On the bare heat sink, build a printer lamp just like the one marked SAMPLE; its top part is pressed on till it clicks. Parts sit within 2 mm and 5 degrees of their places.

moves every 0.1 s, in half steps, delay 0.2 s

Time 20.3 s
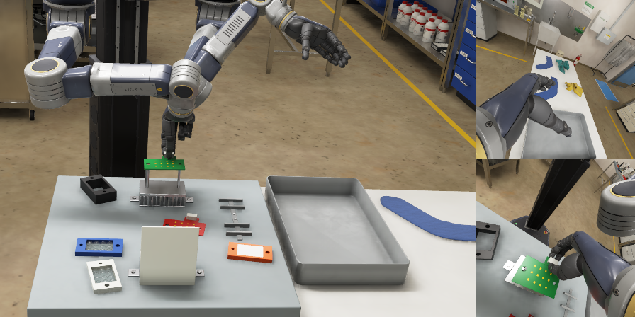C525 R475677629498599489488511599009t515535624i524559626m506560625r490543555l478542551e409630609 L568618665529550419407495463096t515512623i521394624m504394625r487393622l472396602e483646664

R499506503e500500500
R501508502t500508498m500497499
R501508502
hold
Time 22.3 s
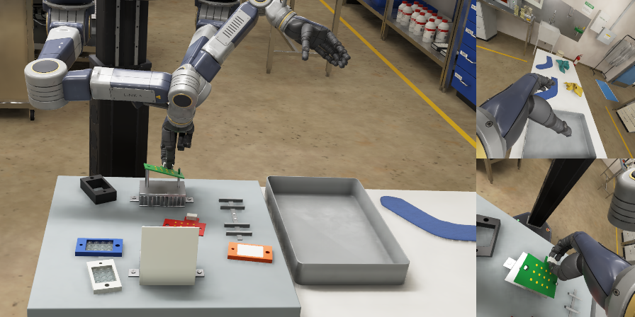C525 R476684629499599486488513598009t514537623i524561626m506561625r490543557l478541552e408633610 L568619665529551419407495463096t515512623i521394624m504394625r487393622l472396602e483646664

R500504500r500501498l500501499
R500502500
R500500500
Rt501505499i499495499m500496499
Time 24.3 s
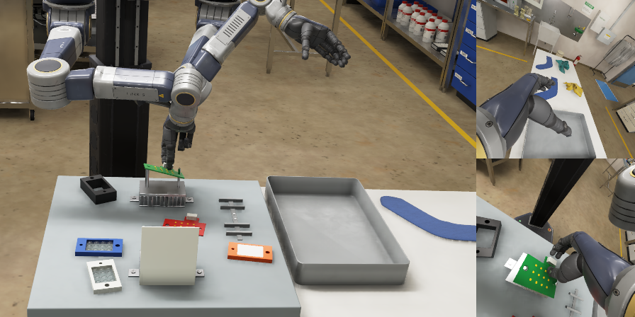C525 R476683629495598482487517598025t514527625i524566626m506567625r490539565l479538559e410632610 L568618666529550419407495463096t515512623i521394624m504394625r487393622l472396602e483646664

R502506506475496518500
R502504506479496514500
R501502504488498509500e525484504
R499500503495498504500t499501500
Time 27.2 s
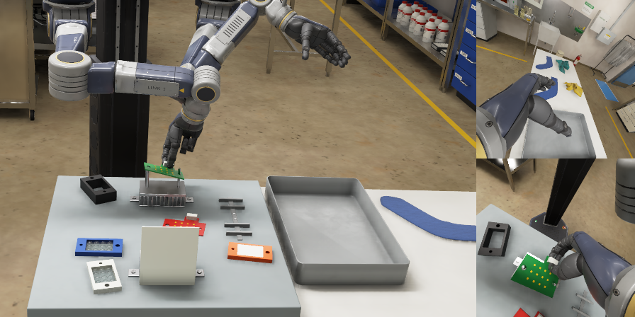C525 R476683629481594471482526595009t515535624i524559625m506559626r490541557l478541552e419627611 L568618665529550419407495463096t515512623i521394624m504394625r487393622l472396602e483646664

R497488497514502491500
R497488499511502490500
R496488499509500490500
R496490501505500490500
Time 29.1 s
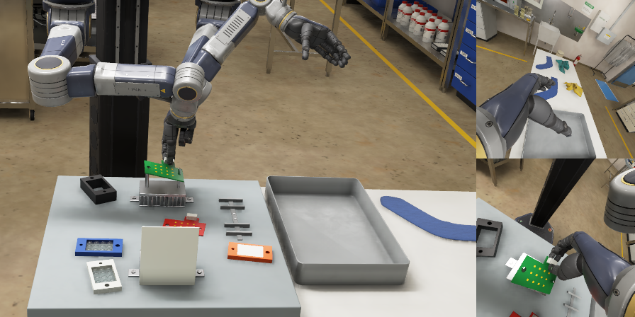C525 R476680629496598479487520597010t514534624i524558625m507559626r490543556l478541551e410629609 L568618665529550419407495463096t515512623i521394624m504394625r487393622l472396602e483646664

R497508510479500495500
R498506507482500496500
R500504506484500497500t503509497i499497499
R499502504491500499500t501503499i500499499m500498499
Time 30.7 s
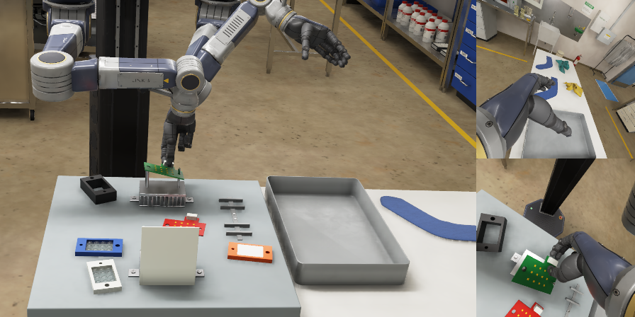C525 R476683630495592461486538591021t515529624i524564625m507565626r490541563l478540558e411627609 L568618665529550419407495463096t515512623i521394624m504394625r487393622l472396602e483646664

R504504499505500519500r500499501
R503502501502500512500r500499501
hold
hold
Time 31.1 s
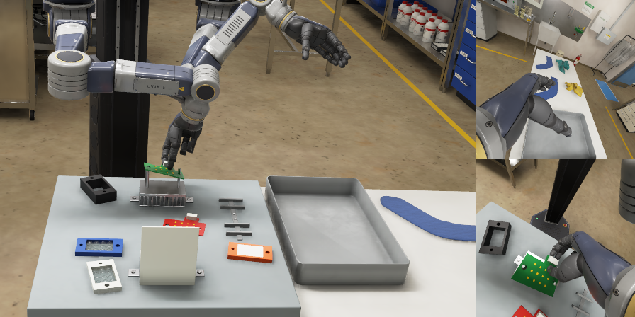C525 R476684629481592465481532593021t515529624i524564625m507565626r490541565l478539559e420626611 L568618665529550419407495463096t515512623i521394624m504394625r487393622l472396602e483646664

hold
R498500501500500500500
hold
hold
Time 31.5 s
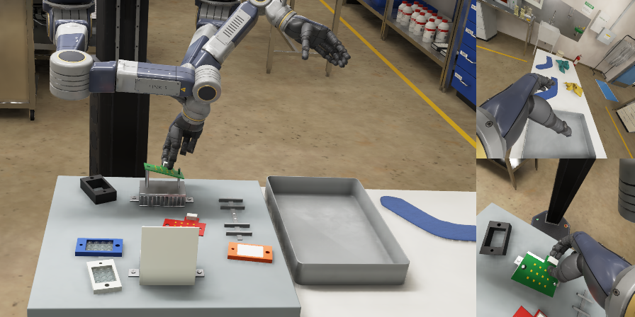C525 R476684629481592465481532593021t515529624i524564625m507565626r490540566l479539559e421626611 L568618665529550419407495463096t515512623i521394624m504394625r487393622l472396602e483646664

R499498503
hold
hold
hold
R498500501
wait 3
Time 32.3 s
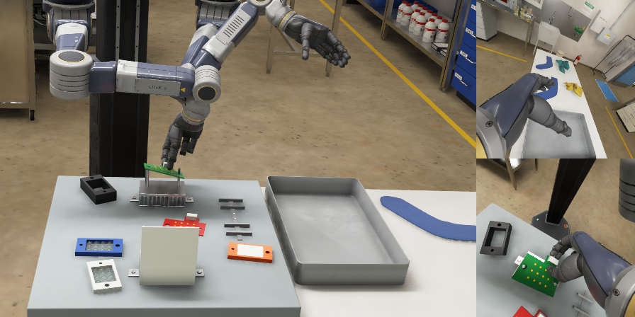C525 R476684629481592465480532593021t515529624i524564625m507565626r490540566l479539559e421626611 L568618665529550419407495463096t515512623i521394624m504394625r487393622l472396602e483646664

R499500503
Rt500504500i500497501m500495500
R499500504t500505500i500496501m500494500
Rt500505500i500495500m500494500
Rt500505500i500493500m500499500
R498500501t500505499i500493499
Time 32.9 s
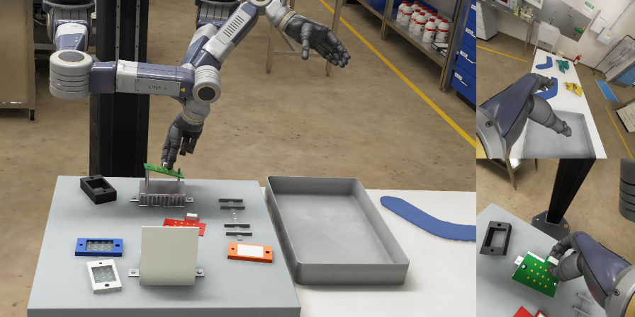C525 R476684629481591465481532593016t515531625i524562626m507562626r490540566l479539559e421626611 L568618665529550419407495463096t515512623i521394624m504394625r487393622l472396602e483646664

Rt500506500i499499499
Rt500504498i499495498m499496498
Rt501508498i498493498m499494498r500500498l500500498
Rt501510496i498491497m499493497r500500497l501500497
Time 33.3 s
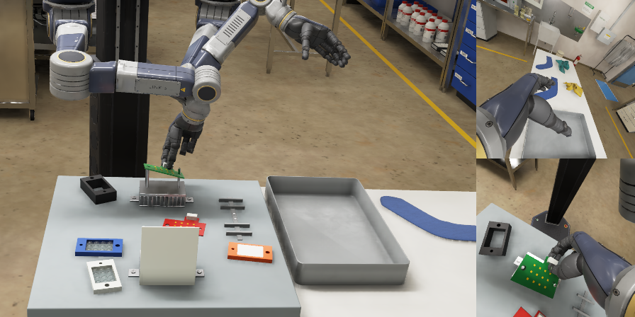C525 R476684630481592465481532593011t515535625i524560626m507561626r490540566l479539559e421626611 L568618666529550419407495463096t515512623i521394624m504394625r487393622l472396602e483646664

Rm500494498
Rr500500497l501501498
Rr500500497l500500498
Rl500500498
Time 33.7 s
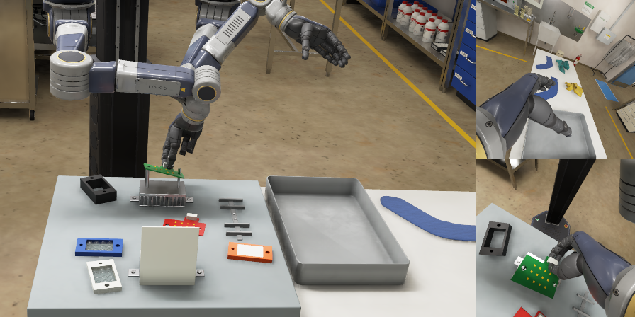C525 R476684630481592465480532593009t515535624i523558626m506559625r490540563l479539557e421626611 L568618666529550419407495463096t515512623i521394624m504394625r487393622l472396602e483646664

Rr500500497l500500498
R500500500500504500500
R503500501500508500500r500501497l500501498
R506500504500514500500
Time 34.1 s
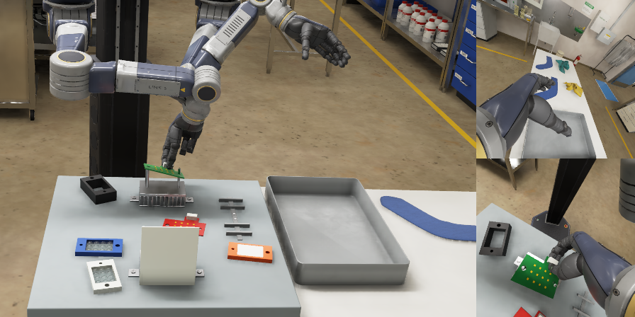C525 R476684630481592465480532593009t515535624i523559626m507559625r491540560l479540554e421626611 L568618665529550419407495463096t515512623i521394624m504394625r487393622l472396602e483646664

R508500505500520500500
R510498505500524500500i499493498r499501499l500501499
R512500504500528500500
R512500504500528500500e500500500
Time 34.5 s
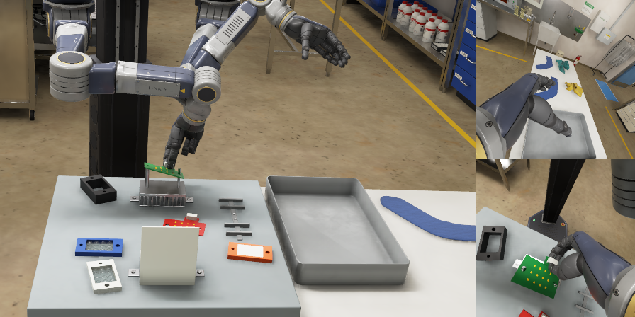C525 R477684630477591467490531594009t515535624i523558626m507559626r491541557l479541552e421627611 L567618665529550419407495463096t515512623i521394624m504394625r487393622l472396602e483646664

R512498504500528500500r500502499l500500499e496500499
R511498502501526497500e491504499
R509498501502524495500e489504498
R506496500504520492500
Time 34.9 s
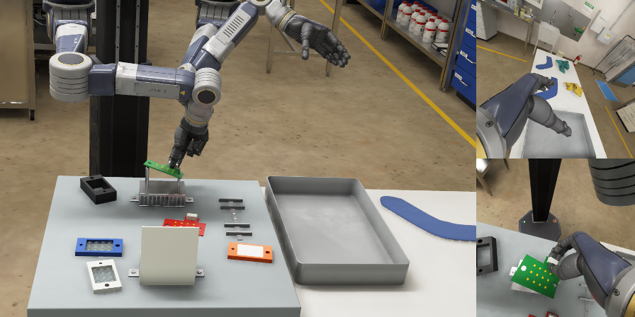C525 R480684631470592474512531594009t515535624i524559626m507559625r490543556l478542551e420628611 L568618665529550419407495463096t515512623i521394624m504394625r487393622l472396602e483646664

R504496499504516488500
R502496499507512483500
R497496499510510480500
R495496498510506480500
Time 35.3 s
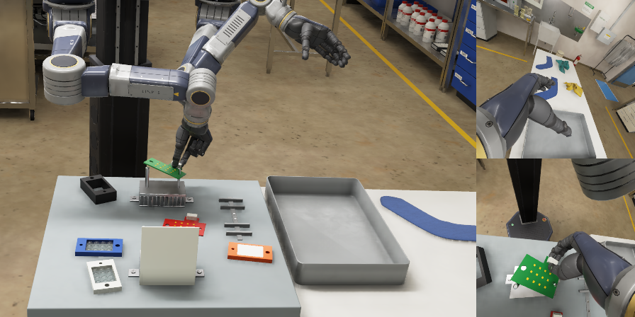C525 R481684632473594481528526592009t515535624i524559626m507559626r490543556l478542551e414630610 L568618666529550419407495463096t515512623i521394624m504394625r487393622l472396602e483646664

R495496498510502480500
R495496498508502482500
R495496498507502483500
R496498499504500488500
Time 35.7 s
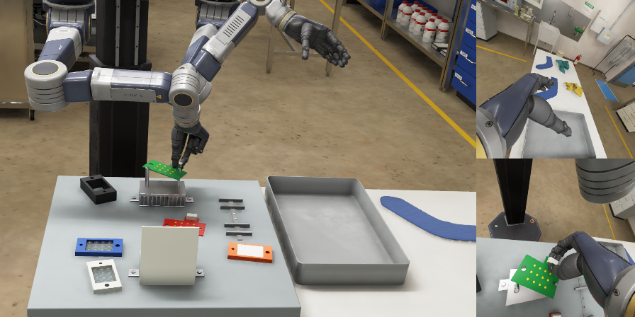C525 R481684631486598489534516593009t515535624i524559626m507559626r490543556l478542551e407634610 L568618665529550419407495463096t515512623i521394624m504394625r487393622l472396602e483646664

R497498499504500492500
R498498501502500495500
hold
hold
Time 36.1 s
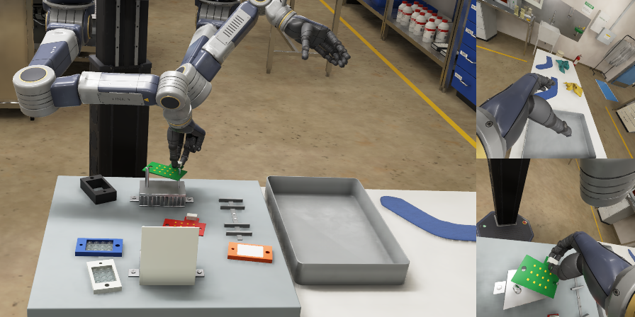C525 R481683631495600493537508593009t515535624i524558626m507559626r490543556l478542551e402638611 L567618665529550419407495463096t515512623i521394624m504394625r487393622l472396602e483646664

hold
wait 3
R499494503
R499492503e501488497
R498490501
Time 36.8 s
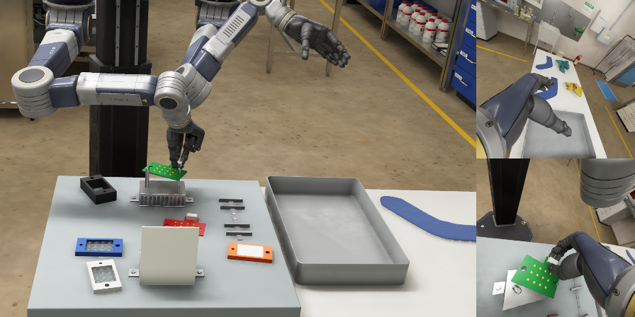C525 R481683631496600493536508593009t515535624i524558626m507559626r490543556l478542551e401638611 L568618665529550419407495463096t515512623i521394624m504394625r487393622l472396602e483646664

R501490502
R501490502
R500492500
hold
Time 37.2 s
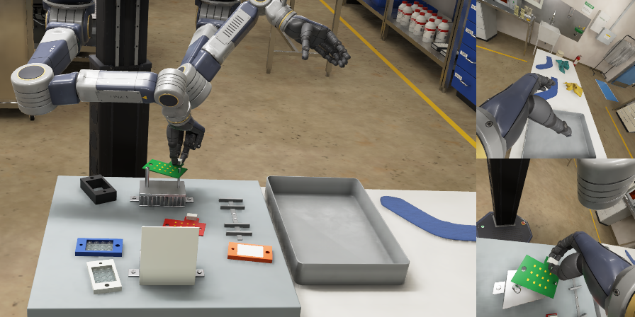C525 R481681631496600494536508593009t515535624i524558626m507559626r490543556l478542551e401636611 L568618665529550419407495463096t515512623i521394624m504394625r487393622l472396602e483646664

R499498503
hold
hold
hold
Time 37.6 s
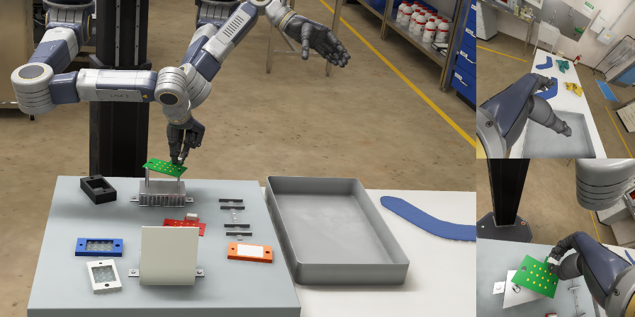C525 R481681631496600494536508593009t515535624i524558626m507559626r490543556l478542551e401636611 L568618665529550419407495463096t515512623i521394624m504394625r487393622l472396602e483646664

R500496500t500510497
R499492503
R499490503
R500488500
R500488500500498500500
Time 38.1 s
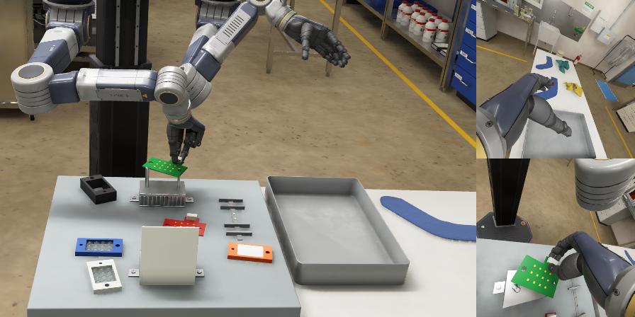C525 R481680631496600493536508593009t514534624i524558626m507559626r490543556l478542551e401636611 L568618665529550419407495463096t515512623i521394624m504394625r487393622l472396602e483646664

R499488503498496501500
R496490501498492501500
R492492501500484500500
R490494502499478498500
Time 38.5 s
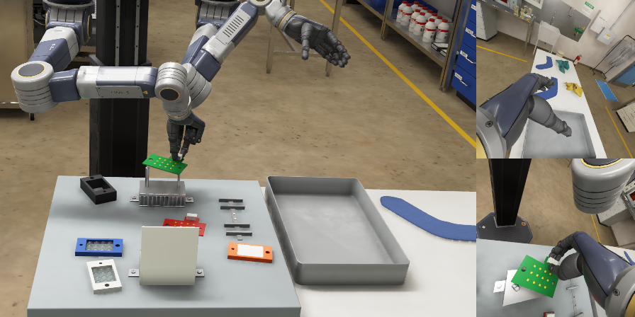C525 R481678631496600493535508593009t514534624i524558626m507559626r490543556l478542551e402635610 L568618665529550419407495463096t515512623i521394624m504394625r487393622l472396602e483646664

R489496500499472498500
R487498498500470500500
R486498497498470501500e514488497
R488500496497470499500e514486497
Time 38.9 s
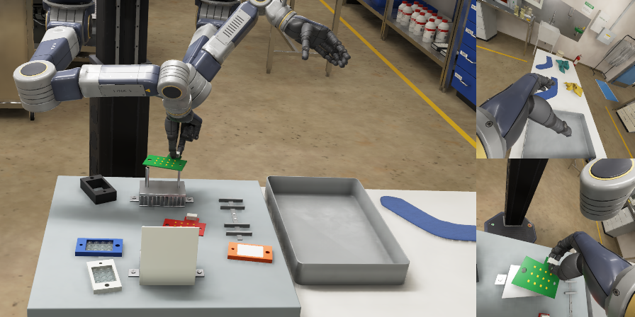C525 R479676631498600492520508598009t514534624i524558626m507559626r490543556l478542551e403634610 L568618665529550419407495463096t515512623i521394624m504394625r487393622l472396602e483646664

R490500497500474500500
R493500498500480500500
R494500500500486500500
R496500499500490500500
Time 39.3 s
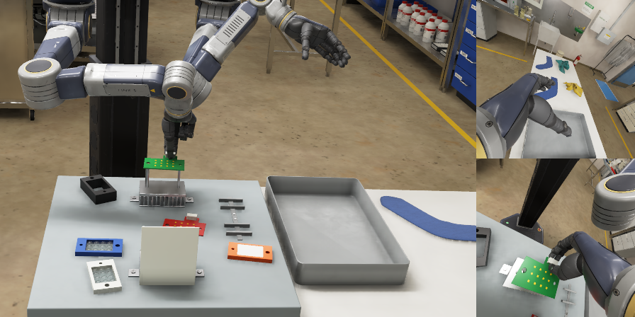C525 R476677629500600492496508600009t514534624i524558626m507559626r490543556l478542551e406632610 L568618665529550419407495463096t515512623i521394624m504394625r487393622l472396602e483646664

hold
R499498503t502511497
hold
hold
